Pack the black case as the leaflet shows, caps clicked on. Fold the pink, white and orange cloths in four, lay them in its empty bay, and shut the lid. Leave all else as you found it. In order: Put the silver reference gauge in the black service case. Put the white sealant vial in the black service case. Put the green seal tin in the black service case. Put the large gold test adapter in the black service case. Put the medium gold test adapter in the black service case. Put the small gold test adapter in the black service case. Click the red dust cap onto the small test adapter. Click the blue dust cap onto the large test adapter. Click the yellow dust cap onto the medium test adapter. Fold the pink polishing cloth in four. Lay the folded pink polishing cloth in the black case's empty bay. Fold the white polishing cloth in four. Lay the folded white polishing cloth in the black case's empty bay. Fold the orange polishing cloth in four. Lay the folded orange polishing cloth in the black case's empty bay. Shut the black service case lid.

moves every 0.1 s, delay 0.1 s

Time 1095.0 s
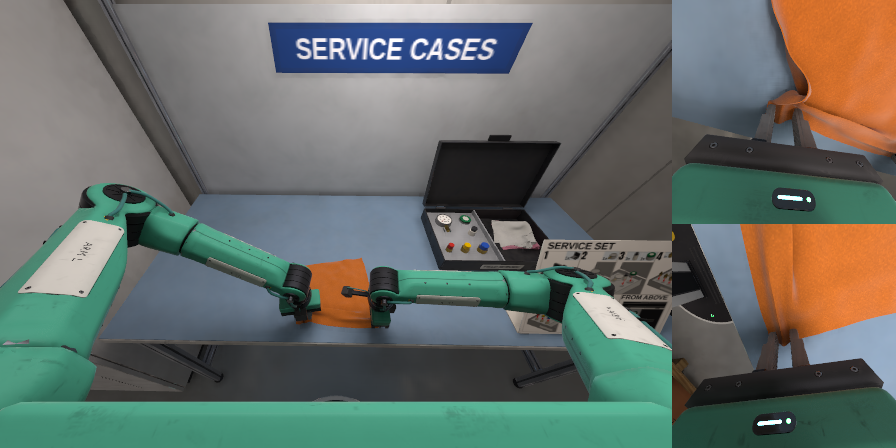C546 R528679319501600500501500600017e617606303 L473679321499600500599501515025e397572325 E500546

R500500497 L497500499
R500500497500500500504 L496500499500500500506
R500499496 L496501499
R500499496500500500504 L496501498501500500506
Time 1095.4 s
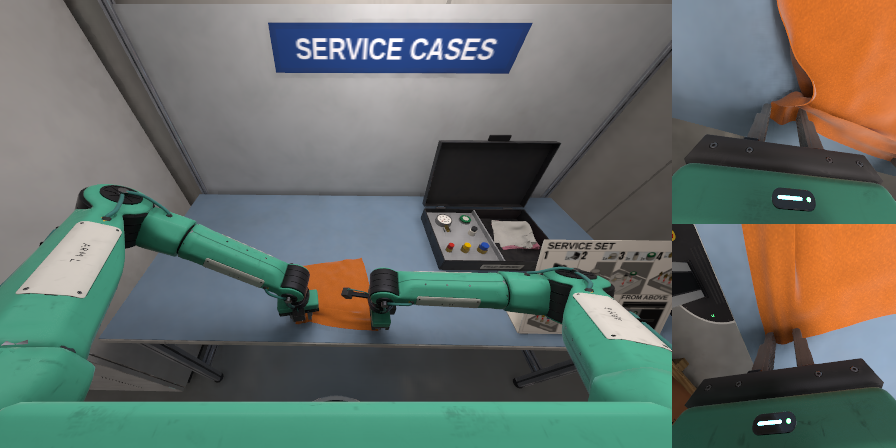C546 R528679318501600500501500600025e617606302 L472680321499600500599501515037e396572324 E500546

R500500497 L497501498
R500501497500500500504 L497501499500500500507
R499500497 L496501499
R499499497500500500505 L496501499500500500506
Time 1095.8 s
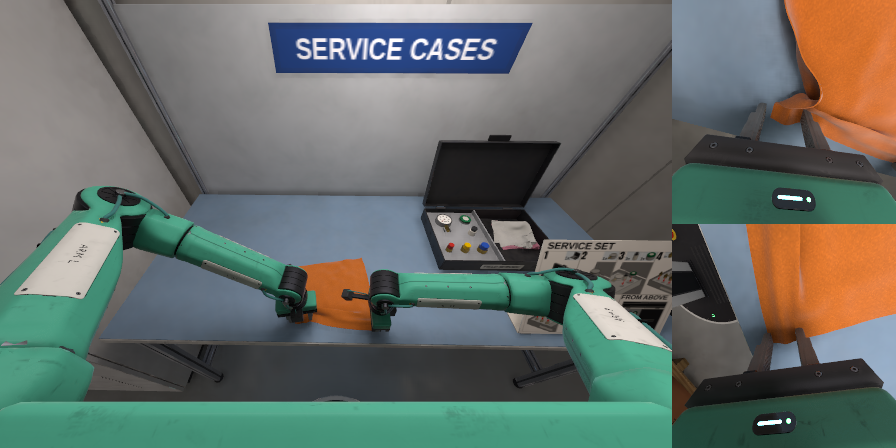C546 R528679317500600500501500600033e618606302 L471680320499600500599501515050e394573324 E500546

R500500497 L496501498
R500500497 L496501498
hold
hold
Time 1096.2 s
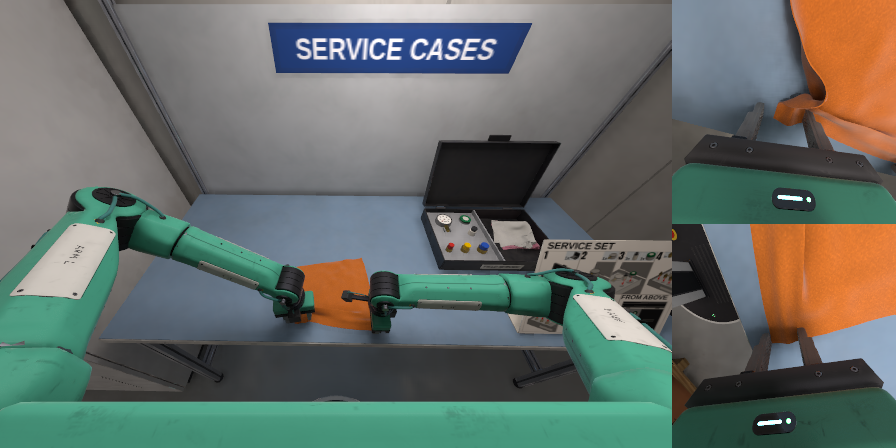C546 R528680316500600500501500600038e618607302 L469680320500600500599500515056e393573323 E500546

hold
R500500499
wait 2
R500500499
hold
R500500499
L499501498
R500500499 L498501495
L498501493
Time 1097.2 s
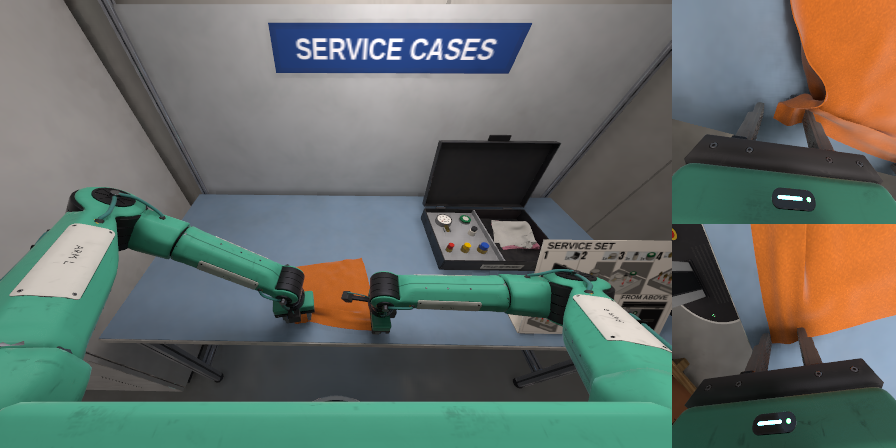C546 R528680316500600500501500600038e618607302 L469680320500600500599500515056e392573323 E500546

R499500499 L498501493
L498501493
R500501499 L497502493
L497501493
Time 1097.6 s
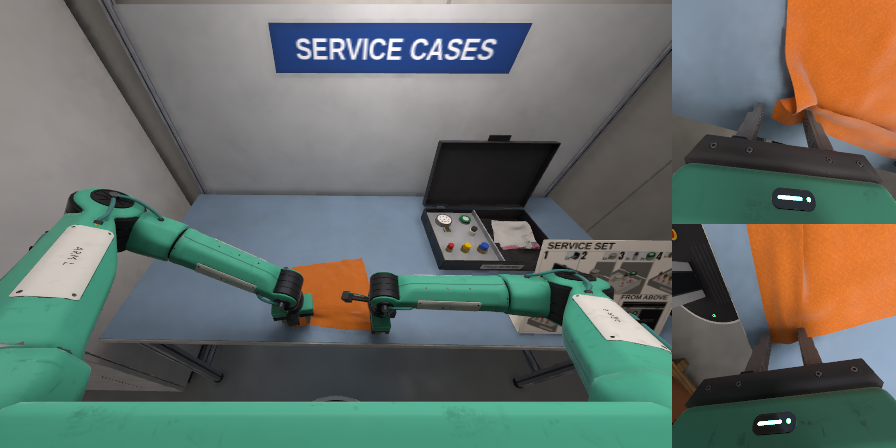C546 R528680316500600500501500600038e618607302 L469680318500600500599500515056e392573323 E500546

R500500499 L498501492
L498502493
L498502493
L498501492
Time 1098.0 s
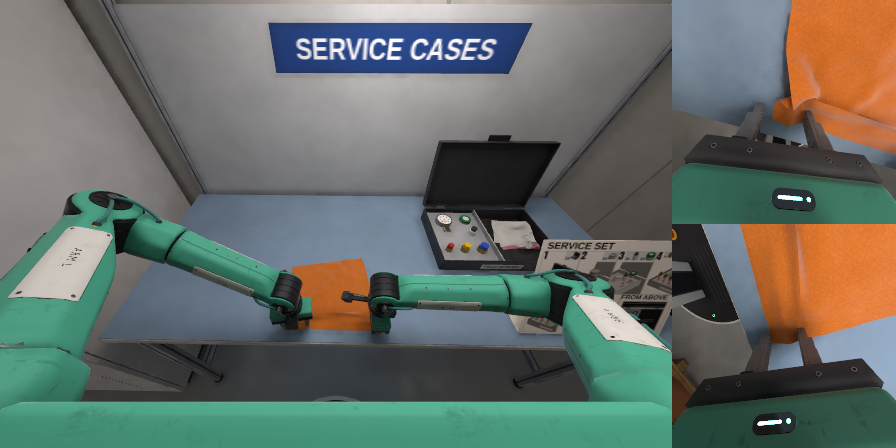C546 R528680316500600500501500600038e618607302 L468680315500600500599500515056e391574322 E500546

R500501499 L497501492
L498502493
R500500499 L498502493
L498501492
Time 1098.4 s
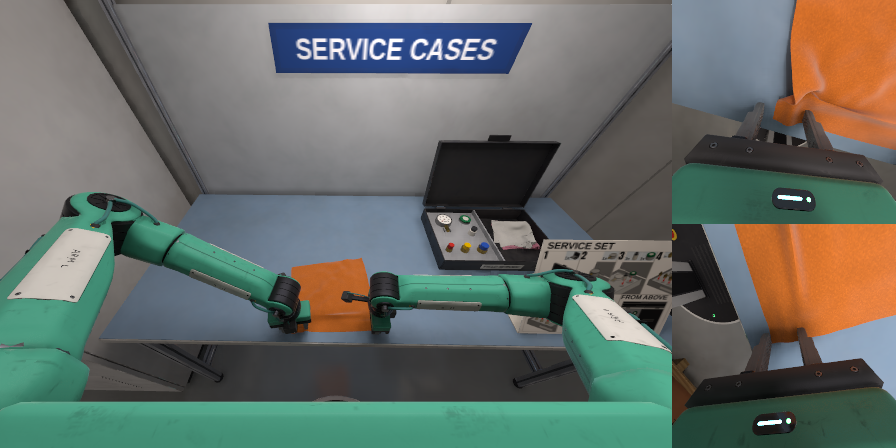C546 R528680316500600500501500600038e618607302 L467680313500600500599500515056e390574321 E500546

L497502492
L497502494
L498502496
hold
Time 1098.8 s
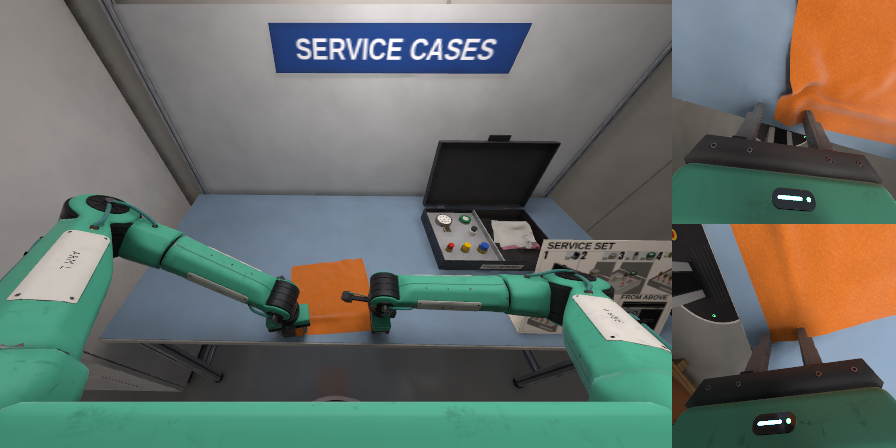C546 R528680316500600500501500600038e618607302 L467680311500600500599500515056e389575321 E500546

hold
R500499499 L499497498
R500497499500500500503 L499492499e494501497
R500493499500500500503 L499483501e493495497
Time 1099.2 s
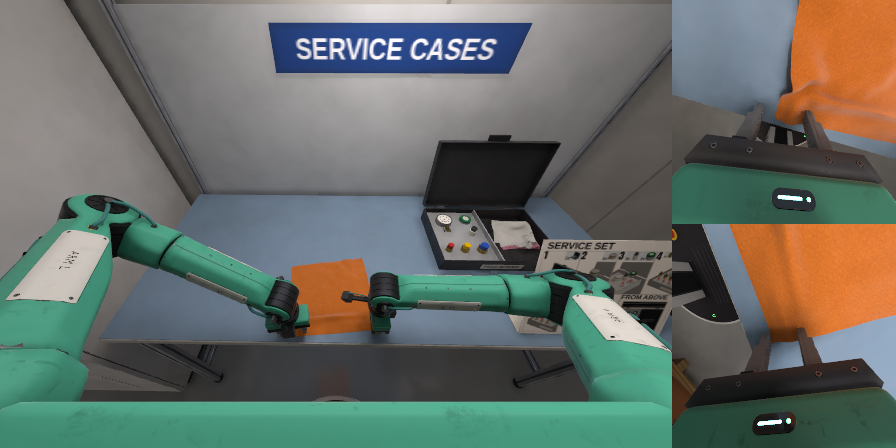C546 R528680316500600500501500600038e618607302 L466679310500600500599500515056e388575320 E500546

R500489499500500500504 L498476501500501500500e494485499
R500486499 L497478503500507500500
R500485500500500500503 L495485505500513500503
R501485503 L494490507500516500500
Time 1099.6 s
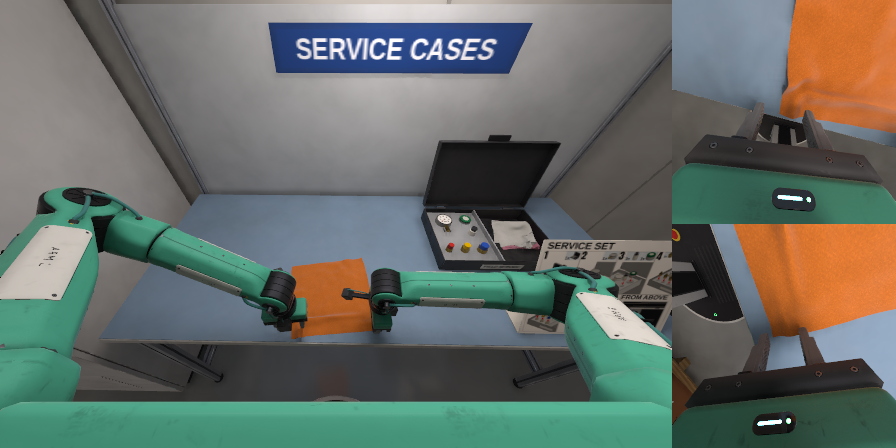C546 R528674316500600500501500600045e618605303 L465670312500600500600500505059e385568320 E500546

R502486504 L493493509500517500500e494489498
R503487506500499500500 L492494510500517500500e494491497
R504489508500498500503 L492493509500517501500e494492497
R505491511 L492493509500518501500e491496495
